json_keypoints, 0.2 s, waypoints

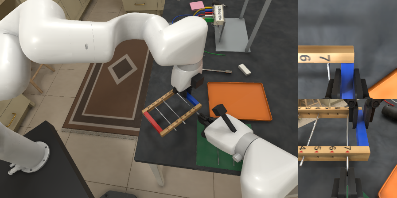R 628 -55 867, 7 90 -44, 100 -7 2, 2. L 660 65 889, 0 0 -100, 100 -7 0, 13. Camera 357 -184 1442, 27 48 -84, 76 -64 -12
{"right": {"points": [619.6, -162.7, 919.8, 617.6, -54.3, 867.2, 639.1, -55.9, 867.6]}, "left": {"points": [659.8, 64.0, 1009.2, 676.5, 63.3, 889.3, 643.4, 65.7, 889.2]}}

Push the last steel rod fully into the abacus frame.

{"right": {"points": [619.9, -156.9, 919.9, 618.6, -48.6, 867.2, 638.5, -50.0, 867.6]}, "left": {"points": [660.1, 64.0, 1009.5, 669.8, 63.7, 889.5, 649.9, 65.2, 889.5]}}
